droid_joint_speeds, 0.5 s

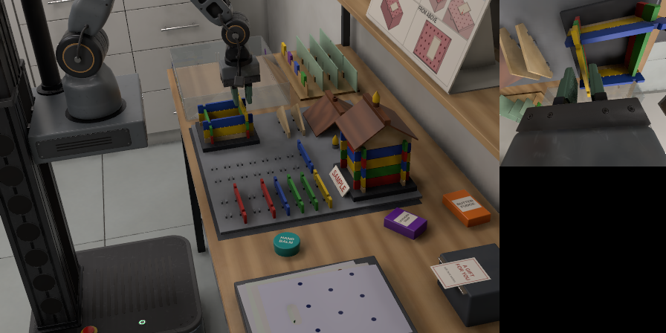R joints 10 23 121 1 36 -101, 437 -64 111, 1 0 -100, -100 -2 -1, 22. Torso joints 471. Base. Camera 224 -1614 890, 12 84 -53, 98 -18 -7

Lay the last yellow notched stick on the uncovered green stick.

[0.40, 0.25, -0.50, -0.01, 0.25, -0.39, 0.76, 0.000, 0.000, 0.000, 0.000]
